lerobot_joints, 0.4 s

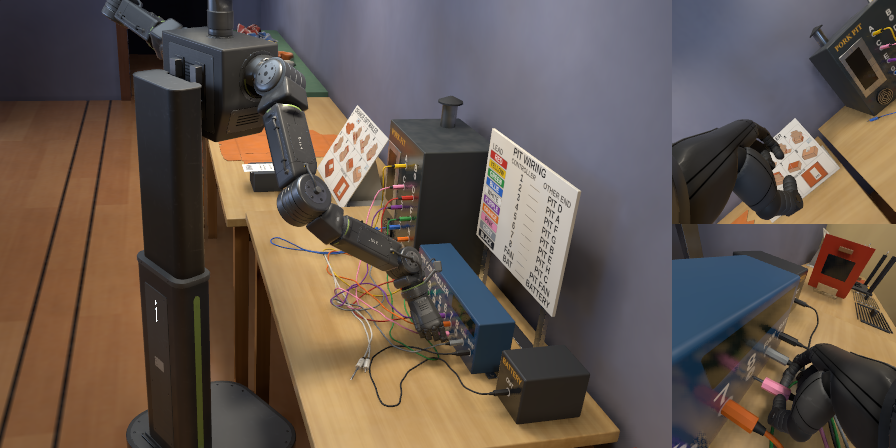R joints -33 42 16 75 10 -48 128, 210 -656 35, 40 -9 -91, -46 -88 -12, 3, tips 15 27 91, 17 48 92, 6 38 53, -8 36 46, -19 35 42. L joints 24 107 -53 135 22 -6 63, 400 298 353, 29 -17 -94, -82 47 -34, 13, tips 14 -22 90, 14 -58 92, 5 -37 62, -8 -34 55, -18 -33 50. Torso joints 930. Base. Camera -1005 -1518 994, 64 65 -42, 73 -68 5
{"right_j1.pos": -33.4, "right_j2.pos": 42.1, "right_j3.pos": 16.4, "right_j4.pos": 74.6, "right_j5.pos": 9.7, "right_j6.pos": -47.6, "right_j7.pos": 128.0, "right_grip.pos": 4, "right_thumb_x.pos": 15.0, "right_thumb_y.pos": 27.1, "right_thumb_z.pos": 90.7, "right_index_x.pos": 16.9, "right_index_y.pos": 47.6, "right_index_z.pos": 91.9, "right_middle_x.pos": 5.5, "right_middle_y.pos": 37.8, "right_middle_z.pos": 52.5, "right_ring_x.pos": -8.4, "right_ring_y.pos": 36.2, "right_ring_z.pos": 46.4, "right_little_x.pos": -18.7, "right_little_y.pos": 34.8, "right_little_z.pos": 42.2, "left_j1.pos": 24.2, "left_j2.pos": 106.8, "left_j3.pos": -52.9, "left_j4.pos": 135.2, "left_j5.pos": 21.6, "left_j6.pos": -6.5, "left_j7.pos": 63.1, "left_grip.pos": 16, "left_thumb_x.pos": 14.3, "left_thumb_y.pos": -21.5, "left_thumb_z.pos": 90.5, "left_index_x.pos": 14.3, "left_index_y.pos": -57.6, "left_index_z.pos": 91.6, "left_middle_x.pos": 5.4, "left_middle_y.pos": -36.7, "left_middle_z.pos": 62.2, "left_ring_x.pos": -8.0, "left_ring_y.pos": -34.0, "left_ring_z.pos": 55.1, "left_little_x.pos": -17.8, "left_little_y.pos": -32.9, "left_little_z.pos": 50.3, "t1.pos": 929.9, "forward.pos": 0.0, "left.pos": 0.0, "turn_left.pos": 0.0}

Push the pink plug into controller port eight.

{"right_j1.pos": -34.0, "right_j2.pos": 40.8, "right_j3.pos": 17.4, "right_j4.pos": 74.7, "right_j5.pos": 7.0, "right_j6.pos": -45.0, "right_j7.pos": 129.7, "right_grip.pos": 0, "right_thumb_x.pos": 16.0, "right_thumb_y.pos": 35.2, "right_thumb_z.pos": 87.4, "right_index_x.pos": 17.1, "right_index_y.pos": 39.9, "right_index_z.pos": 87.6, "right_middle_x.pos": 5.5, "right_middle_y.pos": 38.0, "right_middle_z.pos": 53.2, "right_ring_x.pos": -8.5, "right_ring_y.pos": 36.4, "right_ring_z.pos": 46.3, "right_little_x.pos": -18.4, "right_little_y.pos": 34.8, "right_little_z.pos": 42.1, "left_j1.pos": 24.2, "left_j2.pos": 106.8, "left_j3.pos": -52.9, "left_j4.pos": 135.2, "left_j5.pos": 21.6, "left_j6.pos": -6.5, "left_j7.pos": 63.1, "left_grip.pos": 17, "left_thumb_x.pos": 14.4, "left_thumb_y.pos": -21.4, "left_thumb_z.pos": 90.5, "left_index_x.pos": 14.3, "left_index_y.pos": -57.9, "left_index_z.pos": 91.6, "left_middle_x.pos": 5.4, "left_middle_y.pos": -36.4, "left_middle_z.pos": 62.0, "left_ring_x.pos": -8.0, "left_ring_y.pos": -33.9, "left_ring_z.pos": 54.8, "left_little_x.pos": -17.7, "left_little_y.pos": -33.0, "left_little_z.pos": 50.3, "t1.pos": 929.9, "forward.pos": 0.0, "left.pos": 0.0, "turn_left.pos": 0.0}
